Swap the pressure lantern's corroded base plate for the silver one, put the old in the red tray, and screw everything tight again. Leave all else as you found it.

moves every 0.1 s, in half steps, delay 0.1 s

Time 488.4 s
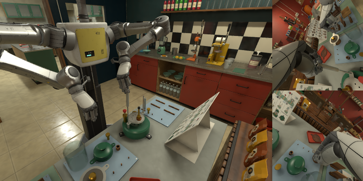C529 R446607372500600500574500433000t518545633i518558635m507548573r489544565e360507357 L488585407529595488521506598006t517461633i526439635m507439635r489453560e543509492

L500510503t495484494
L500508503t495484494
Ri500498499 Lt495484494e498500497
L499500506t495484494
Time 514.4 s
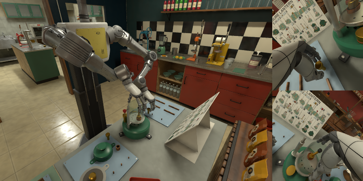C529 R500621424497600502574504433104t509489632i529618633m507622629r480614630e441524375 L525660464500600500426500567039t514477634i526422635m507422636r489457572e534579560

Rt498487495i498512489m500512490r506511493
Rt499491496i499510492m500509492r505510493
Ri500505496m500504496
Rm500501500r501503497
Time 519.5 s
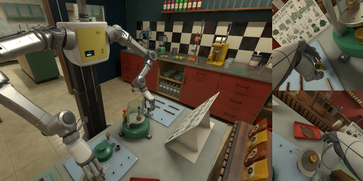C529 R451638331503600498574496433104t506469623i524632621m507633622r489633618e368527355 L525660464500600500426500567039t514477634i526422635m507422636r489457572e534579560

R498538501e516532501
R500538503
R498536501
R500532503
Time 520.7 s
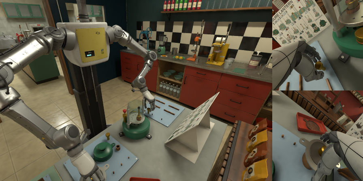C529 R451657331503600498574496433104t506469623i524632621m507633622r489633618e370544357 L525660464500600500426500567039t514477634i526422635m507422636r489457572e534579560

Rt500501501i502498502m500498502r498498502
Rt501509505i503498502r499497502
Rt501510506i503494503m501496502r499494503
Rt501506504i503494503m502498502r499494503
Rt502514506i503494503m502495502r497494503
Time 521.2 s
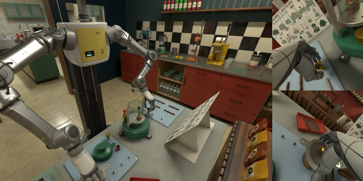C529 R451657331503600498574496433104t507478628i527628624m507630624r487628621e370544357 L525660464500600500426500567039t514477634i526422635m507422636r489457572e534579560

Rt502514505i503494502m499494501r497494502
Rt502514505i503494503m496494502r497494502
Rt502514504i502494502m498498502r497494502
Rt502515503i501494502m499498502r497494502
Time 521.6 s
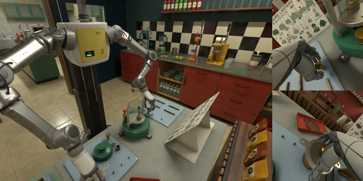C529 R451657331503600498574496433104t509491633i531621627m506625626r484621623e370544357 L525660464500600500426500567039t514477634i526422635m507422636r489457572e534579560

Ri501494502m501498502r497494502
Ri501494502m501495502r497494502
Ri500494502r497494502
Rt501509502r498494502
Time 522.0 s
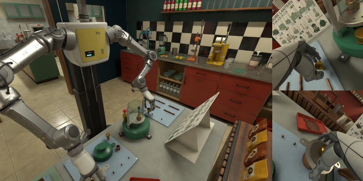C529 R451657331503600498574496433104t510497634i534618628m507625628r479618625e370544357 L525660464500600500426500567039t514477634i526422635m507422636r489457572e534579560

R498494501r498494501
R498476501r500494501
R498454501t501510502i498496501r501495501e505458491
R498436501m500497500r502497501 L500498503
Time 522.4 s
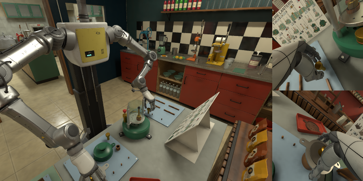C529 R451654331503600498574496433104t510496634i534618628m507624628r476615625e370542356 L525660464500600500426500567039t514477634i526422635m507422636r489457572e534579560

R500426503
R501420504
R503416510
R517420535e512434496 Le499500496
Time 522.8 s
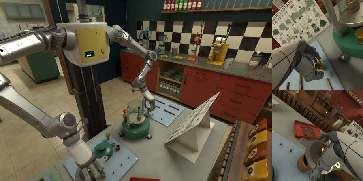C529 R451639331503600498574496433104t510496635i533618628m507624627r476616625e368529355 L525660464500600500426500567039t514477634i526422635m507422636r489457572e534579560

R532428564e526442498
R542436581e536452498
R546444589e544466499
R547448590e550472499
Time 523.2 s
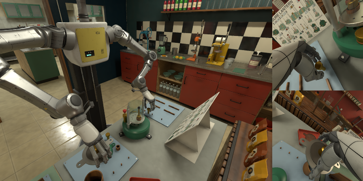C529 R458624345503600498574496433104t510496635i533618628m507624627r477616625e371516354 L525660464500600500426500567039t514477634i526422635m507422636r489457572e534579560

R545448591e553470500
R545446591
R545446591
R546446593e570472506
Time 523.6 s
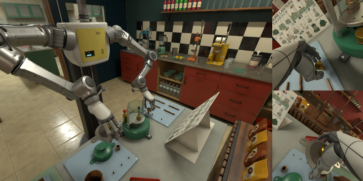C529 R468613364503600498574496433104t510496635i533618628m507624627r477616625e380510354 L525660464500600500426500567039t514477634i526422635m507422636r489457572e534579560

R547448590e576472510
R547448590498498501500e578474513
R544448590e579474517
R544446590e584468524
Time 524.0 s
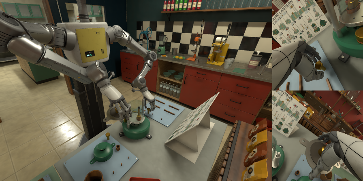C529 R478602384503600497574496433104t510496635i533618628m507624627r477616625e396505356 L525660464500600500426500567039t514477634i526422635m507422636r489457572e534579560

R545450591e589468530
R546460593e594476536
R549472596500498500500e600486544
R549486599e601496549
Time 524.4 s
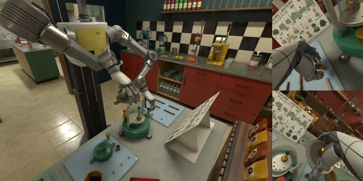C529 R489593404503600497574496433104t510496635i533618628m507624627r477616625e415499363 L525660464500600500426500567039t514477634i526422635m507422636r489457572e534579560

R546502596e600510554
R538528579e586532550
R527546558e565546536
R512548529e537548519
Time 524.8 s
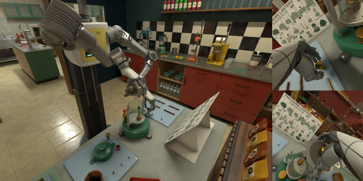C529 R499596423502600497575496434104t510496635i533618628m507624627r477616625e436501374 L525660464500600500426500567039t514477634i526422635m507422636r489457572e534579560

R500538507e515538506
R494522499e503524500
Re499506498
hold
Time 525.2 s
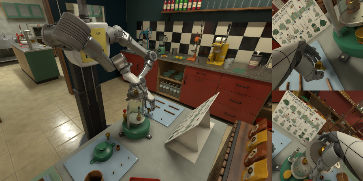C529 R500604425503600497575496434104t510496635i533618628m507624627r477616625e442509377 L525660464500600500426500567039t514477634i526422635m507422636r489457572e534579560

hold
hold
hold
R495498496
